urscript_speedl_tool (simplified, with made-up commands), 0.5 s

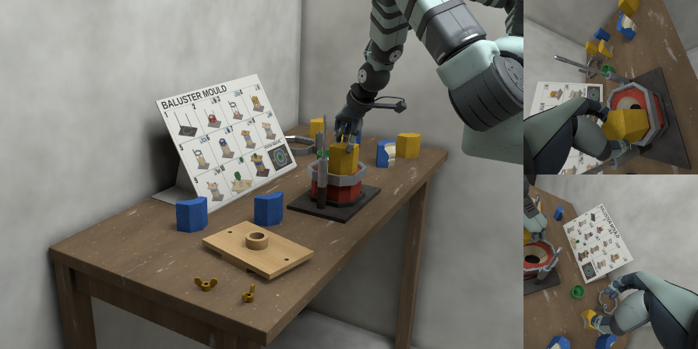R 328 277 1555, 0 100 0, -98 0 21, 38, tips 13 14 104, 20 64 105, 5 65 105, -8 34 55. L 205 439 1317, -21 95 -22, 21 -17 -96, 32, tips 13 -16 104, 20 -61 105, 6 -62 105, -8 -37 46. Base. Camera 598, 0 36 93, 100 0 0

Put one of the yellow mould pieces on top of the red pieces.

right: speedl(in_tool([0.000, 0.000, 0.000, 0.00, 0.00, 0.00]), a=5)
right: rq_move(135)
right: set_thumb([0.000, 0.000, 0.000])
right: set_index([0.000, 0.000, 0.000])
right: set_middle([0.000, 0.000, 0.000])
right: set_ring([0.000, 0.000, 0.000])
left: speedl(in_tool([0.005, -0.005, 0.020, -0.04, 0.00, 0.01]), a=5)
left: rq_move(200)
left: set_thumb([-0.002, 0.019, 0.006])
left: set_index([0.000, -0.010, 0.002])
left: set_middle([0.002, -0.010, 0.003])
left: set_ring([0.000, 0.000, 0.000])
set_base([0.000, 0.000, 0.000])
